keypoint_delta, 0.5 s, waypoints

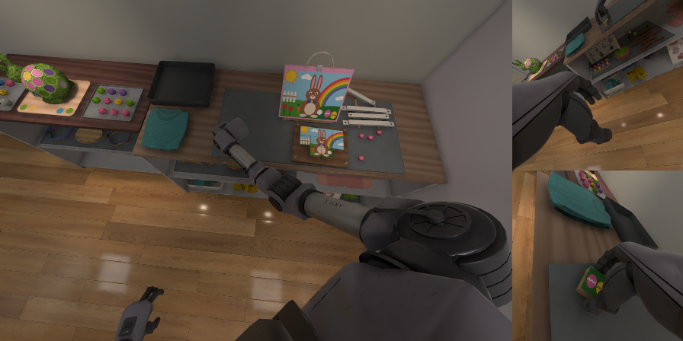R -158 799 463, 0 100 0, -70 0 71, 61, tips 15 9 124, 24 84 125, 5 85 125, -11 40 66, -27 38 59. L -320 731 -190, 0 100 0, 13 0 -99, 60, tips 15 -9 124, 24 -84 126, 5 -84 126, -11 -40 66, -27 -38 59. Base. Head -39 69. Camera 828, 0 93 36, 100 0 0

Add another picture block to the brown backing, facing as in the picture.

R500499500492500507507500492t500505500i500495500m500495500r500500500l500500500 L500500500499500504501500495t500500500i500500500m500500500r500500500l500500500 B500500500
